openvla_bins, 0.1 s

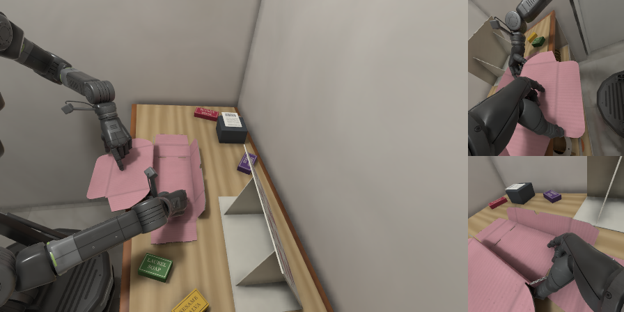R -223 131 838, -53 5 85, 84 -9 53, 70, tips 15 -13 122, 15 101 125, 6 44 74, -10 40 66, -21 39 60. L -410 7 873, -18 74 64, -63 -59 50, 63, tips 21 7 124, 15 -99 125, 6 -44 74, -10 -41 66, -21 -39 60. Base. Camera 716, 19 -74 -65

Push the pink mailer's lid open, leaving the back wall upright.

128 128 128 128 128 128 146 128 128 128 128 128 128 128 128 128 128 128 128 128 128 128 128 129 129 128 128 128 163 127 128 128 128 128 128 128 128 128 128 128 128 128 128 128 128 128 128
